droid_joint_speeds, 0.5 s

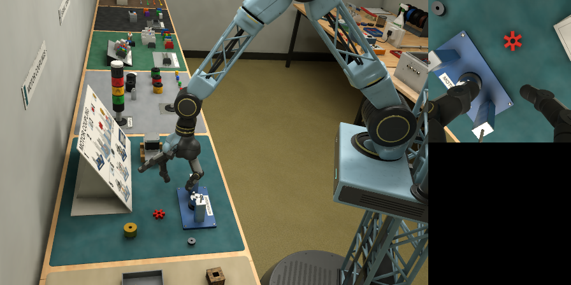R joints -7 39 10 112 3 27 21, 653 195 106, 2 14 -99, 99 -16 -1, 57, tips 0 -41 176, 30 124 158, 0 40 178, -30 124 158. Torso joints 535. Camera 350 1156 930, 17 -82 -55, -96 -27 10

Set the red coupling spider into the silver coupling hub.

[-0.05, 0.18, 0.07, -0.02, 0.39, -0.46, 0.38, 0.62, 0.000, 0.000, 0.000, 0.000, 0.000, 0.000, 0.000, 0.000, 0.000, 0.000, 0.000, 0.000, 0.000]
